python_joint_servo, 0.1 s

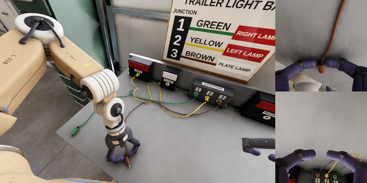R joints 132 37 -86 143 -84 31 109, 283 -222 180, 17 0 -99, 0 100 0, 20, tips 0 -18 130, 0 18 130. L joints 106 24 -118 135 -46 3 -27, 197 110 0, -25 -28 -93, 73 -68 0, 16, tips 0 16 130, 0 -17 130. Torso joints 407. Base. Head 21 45. Camera 106 28 478, 66 25 -71, 36 -93 0
right.servo_j([2.295, 0.641, -1.493, 2.500, -1.458, 0.538, 1.904])
right.gripper.move(0.020)
right.move_thumb(0.000, -0.018, 0.130)
right.move_index(0.000, 0.018, 0.130)
left.servo_j([1.848, 0.416, -2.051, 2.357, -0.802, 0.051, -0.466])
left.gripper.move(0.016)
left.move_thumb(0.000, 0.016, 0.130)
left.move_index(0.000, -0.017, 0.130)
torso.move(0.407)
base.move(0.000, 0.000, 0.000)
head.move(0.363, 0.788)

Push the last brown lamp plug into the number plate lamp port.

left.servo_j([1.846, 0.415, -2.053, 2.356, -0.802, 0.048, -0.467])
left.gripper.move(0.010)
left.move_thumb(0.000, 0.013, 0.130)
left.move_index(0.000, -0.012, 0.131)
base.move(0.000, 0.000, 0.001)
